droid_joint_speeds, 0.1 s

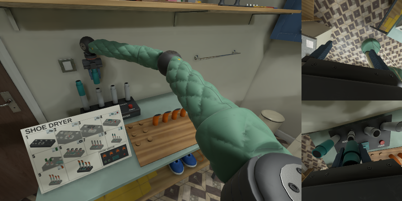R joints 96 29 -89 63 -91 91 -137, 1023 -224 320, 9 -1 -100, -17 -99 0, 40. L joints 20 116 -8 103 117 -97 9, 528 694 538, 0 0 -100, 0 -100 0, 110. Torso joints 688. Base. Head -35 33. Camera 136 -47 668, 68 -49 -54, -58 -81 1

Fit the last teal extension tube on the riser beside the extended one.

[-0.06, -0.02, -0.01, -0.04, -0.03, -0.06, -0.02, 0.73, 0.01, 0.00, 0.00, 0.01, 0.00, 0.00, 0.00, 0.00, 0.000, 0.000, 0.000, 0.00, 0.00, 0.00]
